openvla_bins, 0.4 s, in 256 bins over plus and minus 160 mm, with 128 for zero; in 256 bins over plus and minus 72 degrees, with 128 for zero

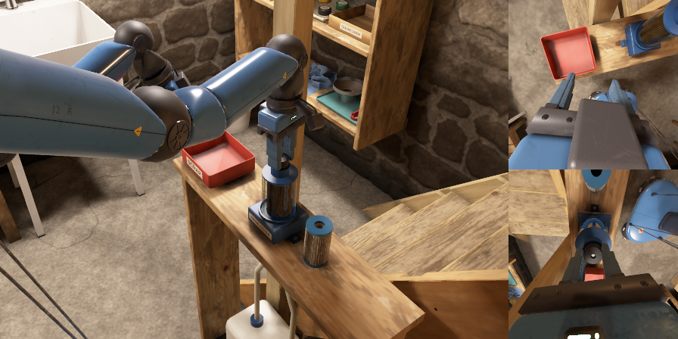R 55 -24 975, 0 78 63, -66 48 -59, 32. L -143 -104 1073, 41 66 63, 19 62 -76, 66. Base. Camera 781, 0 -78 -63

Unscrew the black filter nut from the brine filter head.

128 128 128 128 65 77 0 128 128 128 128 128 128 179 128 128 128
